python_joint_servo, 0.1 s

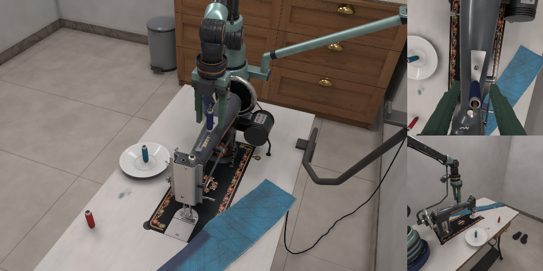R joints -11 0 113 67 11, 344 64 223, 0 0 -100, 0 100 0, 45. Camera 1008 311 789, -70 -28 -66, -38 93 1
arm.servo_j([-0.185, -0.001, 1.976, 1.170, 0.186])
arm.gripper.move(0.045)

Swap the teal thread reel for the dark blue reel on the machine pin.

arm.servo_j([-0.185, -0.015, 1.953, 1.206, 0.186])
